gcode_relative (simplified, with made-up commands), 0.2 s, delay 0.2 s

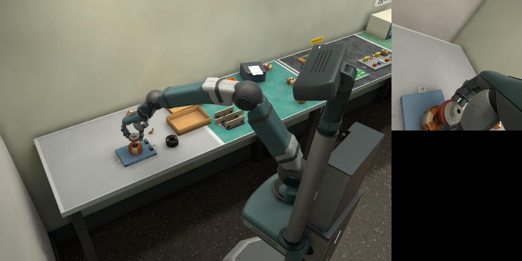R 664 253 920, 0 0 -100, 93 36 0, 45, tips 16 15 124, 21 75 125, 4 75 125. Base. Camera -267 864 1868, 52 -56 -64, -73 -69 0

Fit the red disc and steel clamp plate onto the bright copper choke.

G91 G1 X-0.1 Y0.8 Z0.3 A0.0 B0.0 C0.0 S29.7
